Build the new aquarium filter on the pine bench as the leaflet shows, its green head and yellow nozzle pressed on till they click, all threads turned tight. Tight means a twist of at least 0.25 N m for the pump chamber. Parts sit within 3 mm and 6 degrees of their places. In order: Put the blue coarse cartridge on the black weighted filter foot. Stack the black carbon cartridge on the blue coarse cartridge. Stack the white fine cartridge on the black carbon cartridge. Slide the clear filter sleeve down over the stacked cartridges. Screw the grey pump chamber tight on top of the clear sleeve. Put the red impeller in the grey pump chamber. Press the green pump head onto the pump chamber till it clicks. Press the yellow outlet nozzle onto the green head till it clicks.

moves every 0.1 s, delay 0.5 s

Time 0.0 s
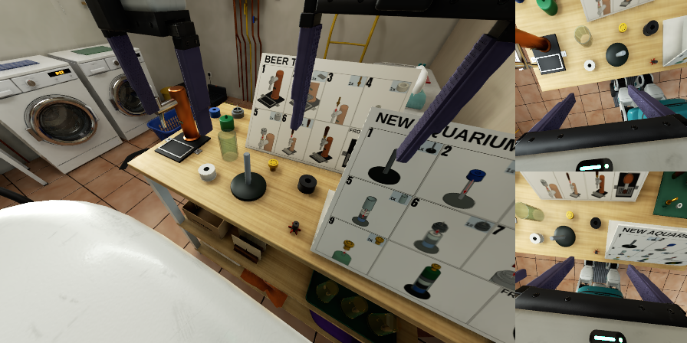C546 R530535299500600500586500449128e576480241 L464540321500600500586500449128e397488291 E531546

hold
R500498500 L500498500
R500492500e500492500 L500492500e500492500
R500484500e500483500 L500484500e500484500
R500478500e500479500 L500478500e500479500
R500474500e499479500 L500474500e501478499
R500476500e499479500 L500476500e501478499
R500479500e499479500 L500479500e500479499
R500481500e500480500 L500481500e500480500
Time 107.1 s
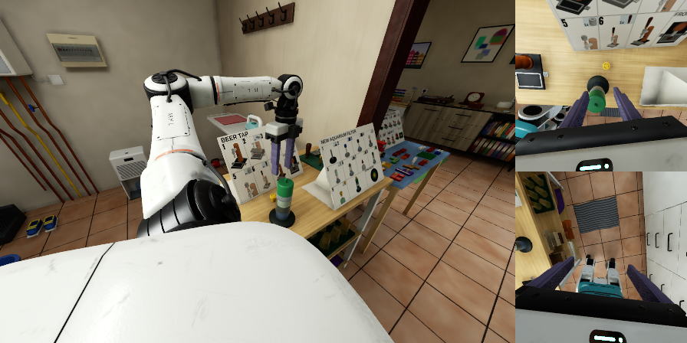C532 R571540255500600500524500403128e562485181 L521581380500600499572500569059e452516352 E577532

L500536500
L500522499
L500510499
L500503500
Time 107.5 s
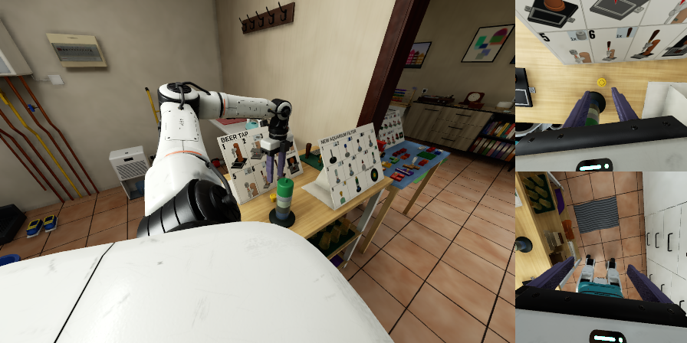C533 R571540255500600500524500403128e562485181 L518599393500600499572501569050e455521355 E577532

hold
hold
hold
hold
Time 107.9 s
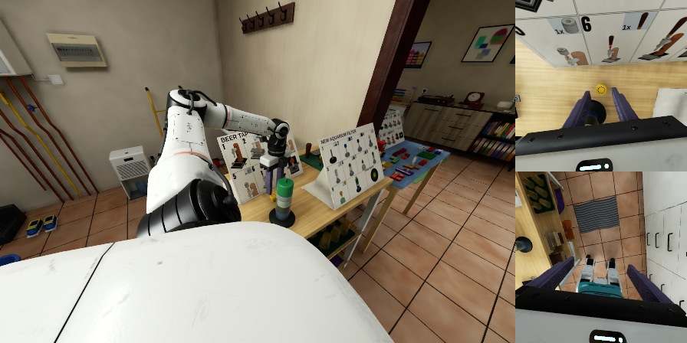C533 R571540255500600500524500403128e562485181 L517616394500600500572501569050e457525356 E577532

hold
L500505500
L500511500
L500519500
L500523500
L500520500
L500513500
L500507500
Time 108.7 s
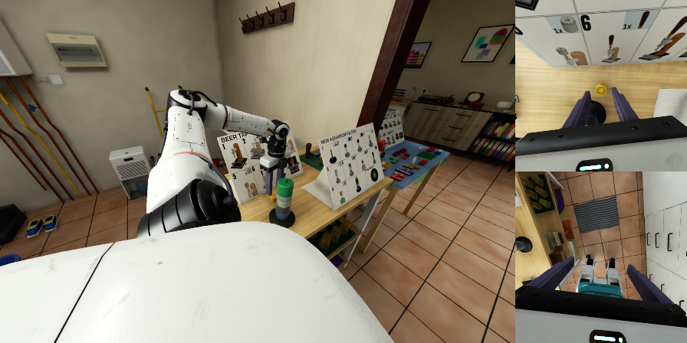C532 R571540255500600500524500403128e562485181 L518617395500600500572500569050e457525357 E577532

hold
hold
L500499500500500500460
L500499500500500500460
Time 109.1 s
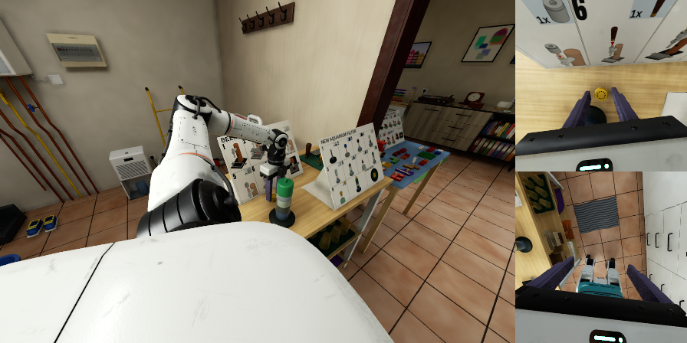C533 R571540255500600500524500403128e562485181 L518625394500600500572500569050e459528358 E577532

L500500500500500500460
hold
L500500500500500500469
hold
hold
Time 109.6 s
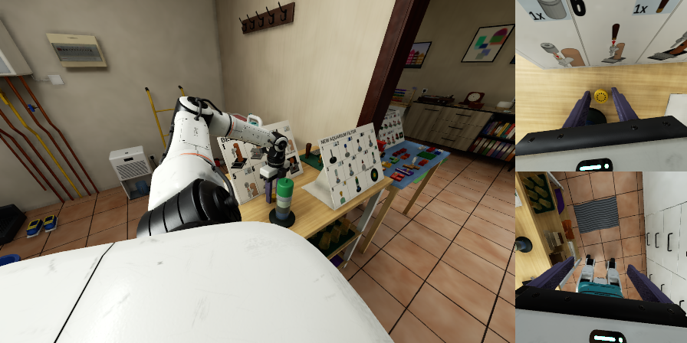C533 R571540255500600500524500403128e562485181 L518627394500600500572500569050e460529358 E577532

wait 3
L500493500
L500485500
L501472500
L500461500
L500453500
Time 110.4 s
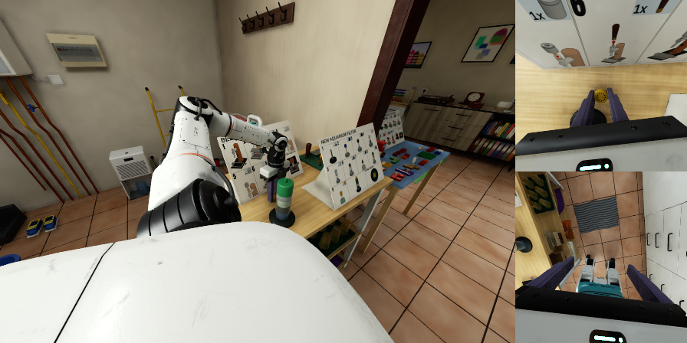C533 R571540255500600500524500403128e562485181 L518627394500600500572500569030e460529358 E577532

L500450499
L500448499
L500448499e495494496
L501449495e496495497
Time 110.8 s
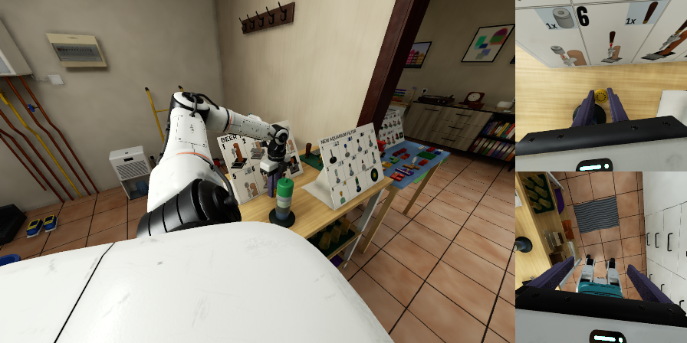C533 R571540255500600500524500403128e562485181 L518618395500600500572500569030e458526357 E577532

L503453487e497494497
L507462474
L510474463
L511490459
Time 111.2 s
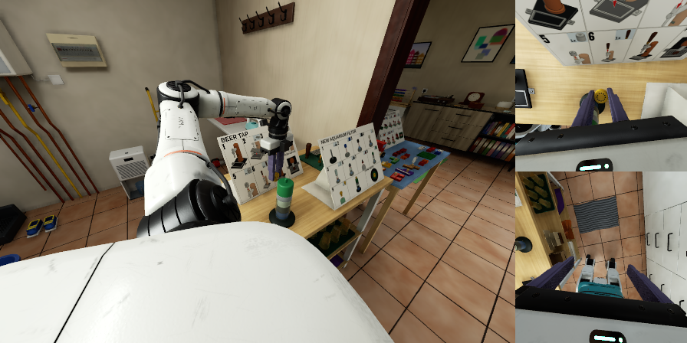C533 R571540255500600500524500403128e562485181 L518596394500600500572500569030e455520354 E577532

L511502460
L508506470
L505505481
L503503491
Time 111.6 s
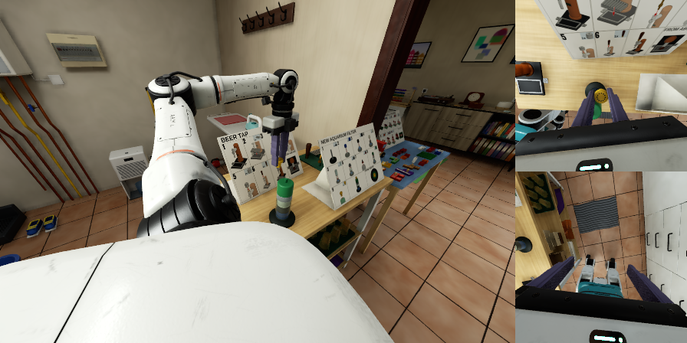C533 R571540255500600500524500403128e562485181 L520577386500600501572500569030e453517353 E577532

L501501497
hold
hold
hold
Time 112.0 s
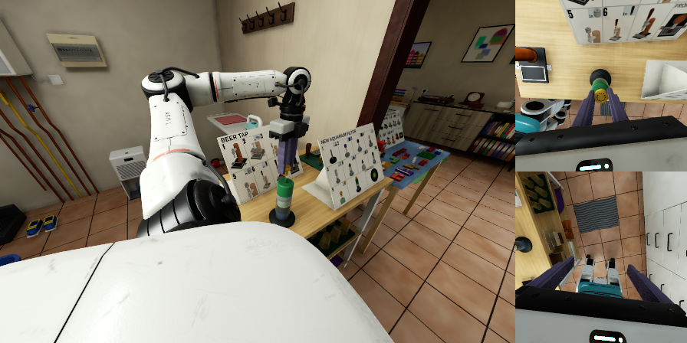C532 R571540255500600500524500403128e562485181 L524577372499600501572500569030e452515351 E577532

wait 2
L500503501
L500507501
L501508500
L500508500
L500510500
L500511500
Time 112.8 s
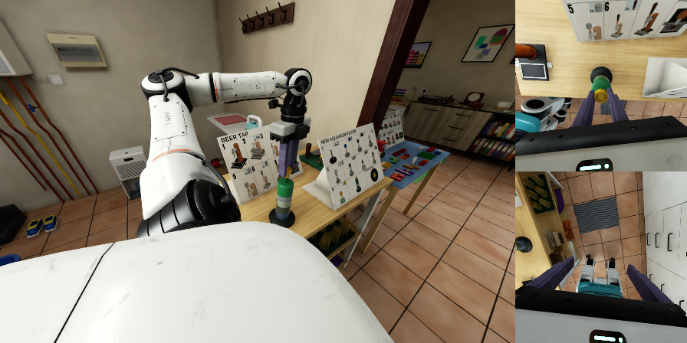C533 R571540255500600500524500403128e562485181 L524577370500600500572500569030e452515351 E577532

L500512500
L500512500500500500500
hold
L500506500
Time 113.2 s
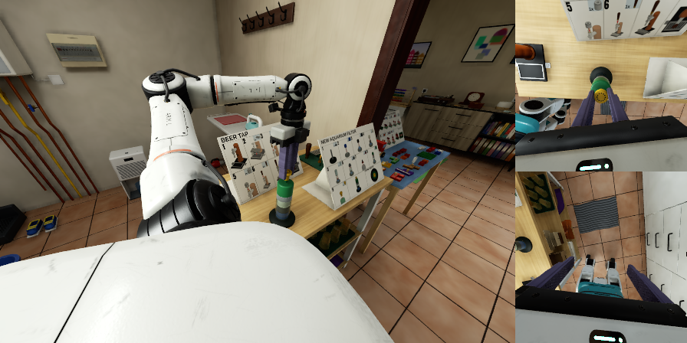C533 R571540255500600500524500403128e562485181 L524580370500600500572500569030e452516352 E577532

L500503501
L500499500
L500498500
hold
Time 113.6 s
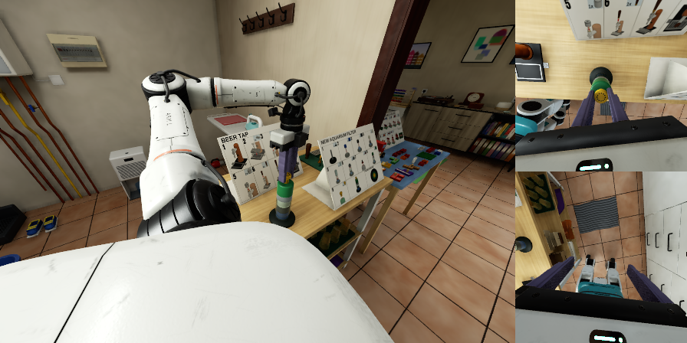C532 R571540255500600500524500403128e562485182 L524583370500600500572500569030e451516352 E577532

hold
L500498500500500500517
hold
hold
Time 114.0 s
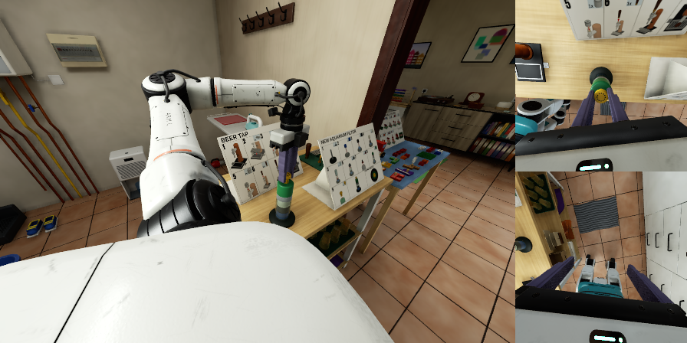C532 R571540255500600500524500403128e562485181 L524583370500600500572500569030e451516351 E577532

hold
hold
hold
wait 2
L500493500
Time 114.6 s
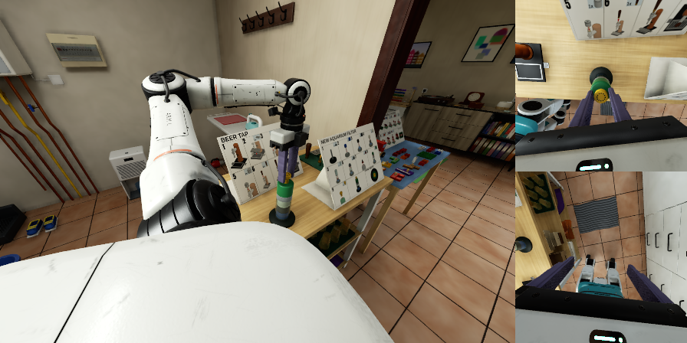C533 R571540255500600500524500403128e562485181 L524583370500600500572500569036e451516351 E577532

L499484499500500500540
L496472492500500500540
L492463483500500500540
L486464473500500500540
L483471467500500500528
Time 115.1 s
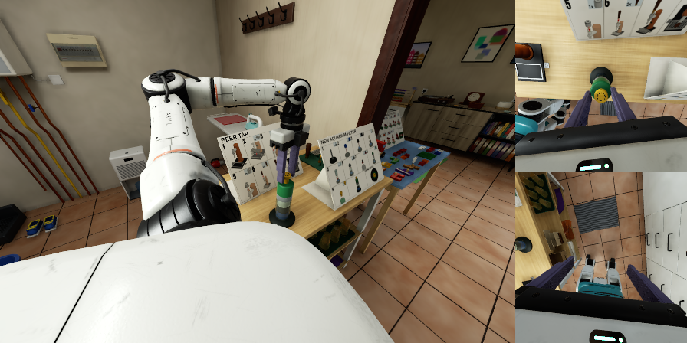C532 R571540255500600500524500403128e562485181 L524582370500600500572500569047e451516351 E577532

L486481472
L491489482
L496495492
hold
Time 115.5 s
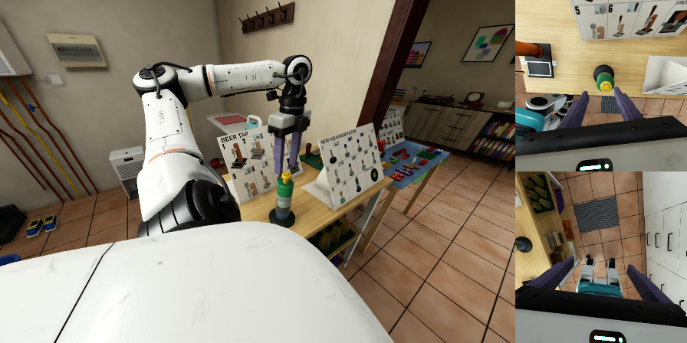C533 R571540255500600500524500403128e562485181 L523571366500600500572500569062e450513349 E577532

hold
hold
hold
hold
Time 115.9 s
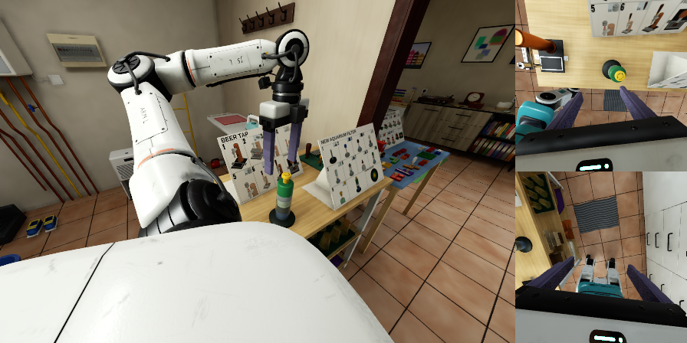C532 R571540255500600500524500403128e562485181 L517561355500600501572499569090e444509344 E577532

hold
hold
hold
hold
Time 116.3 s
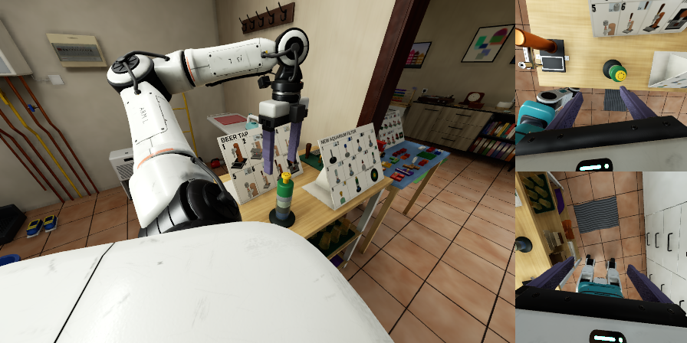C533 R571540255500600500524500403128e562485181 L516561354500600500572500569090e443509344 E577532

hold
hold
hold
hold
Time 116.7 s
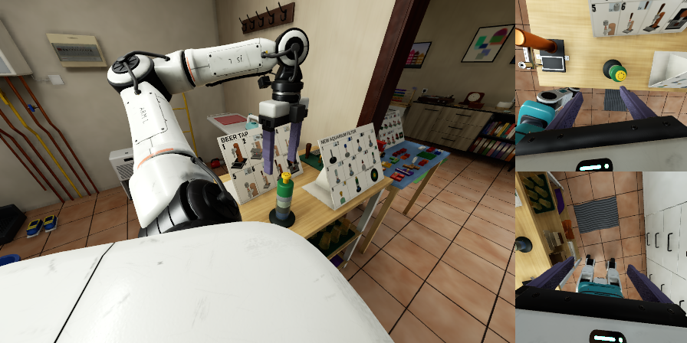C533 R571540255500600500524500403128e562485181 L516561354500600500572500569090e443509344 E577532

done
